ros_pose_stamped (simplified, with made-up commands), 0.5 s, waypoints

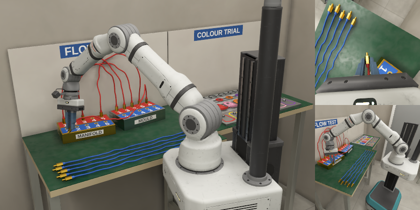R 486 -460 900, 11 23 -97, 78 -63 -6, 14. Base. Camera 451 1033 1532, -22 -91 -35, -97 24 -2
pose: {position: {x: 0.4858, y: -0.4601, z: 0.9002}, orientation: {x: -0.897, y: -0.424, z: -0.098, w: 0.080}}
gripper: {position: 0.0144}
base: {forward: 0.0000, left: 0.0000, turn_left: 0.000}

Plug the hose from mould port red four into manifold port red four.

pose: {position: {x: 0.4493, y: -0.5526, z: 0.9175}, orientation: {x: -0.805, y: -0.567, z: 0.169, w: 0.035}}
gripper: {position: 0.0005}
base: {forward: 0.0001, left: 0.0000, turn_left: 0.000}
